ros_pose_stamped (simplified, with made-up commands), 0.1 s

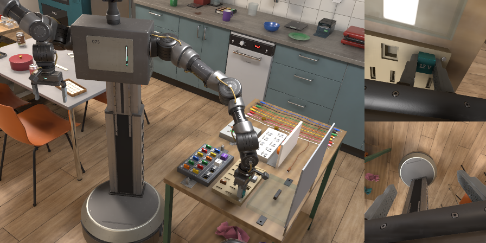R 379 -199 355, 0 0 -100, 0 -100 0, 110. L 474 656 14, 0 0 -100, 87 -50 0, 27. Base. Camera 1693 430 1169, -83 -4 -55, -9 99 6
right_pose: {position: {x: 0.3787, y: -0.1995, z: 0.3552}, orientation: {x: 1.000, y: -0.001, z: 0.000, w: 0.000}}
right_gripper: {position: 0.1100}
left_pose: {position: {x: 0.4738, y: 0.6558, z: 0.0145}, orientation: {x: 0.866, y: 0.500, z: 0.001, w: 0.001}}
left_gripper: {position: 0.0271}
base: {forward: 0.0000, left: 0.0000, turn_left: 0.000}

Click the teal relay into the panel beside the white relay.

right_pose: {position: {x: 0.3785, y: -0.1994, z: 0.3552}, orientation: {x: 1.000, y: 0.000, z: 0.000, w: 0.000}}
left_pose: {position: {x: 0.4740, y: 0.6563, z: 0.0143}, orientation: {x: 0.866, y: 0.500, z: 0.001, w: 0.001}}
left_gripper: {position: 0.0000}
